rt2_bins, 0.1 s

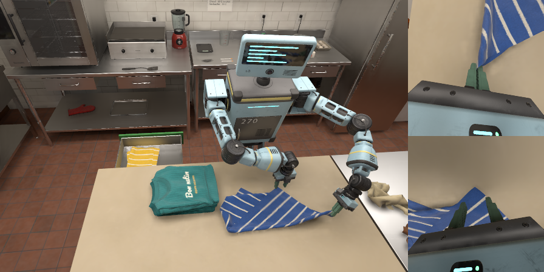R 367 99 869, 1 0 -100, -8 100 0, 43. L 573 299 886, 23 -44 -87, -96 2 -26, 2. Base. Camera 1169 -465 2004, -74 11 -67, 12 99 3

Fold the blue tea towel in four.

0 128 129 128 128 128 114 154 128 128 128 128 128 128 248 128 128 128
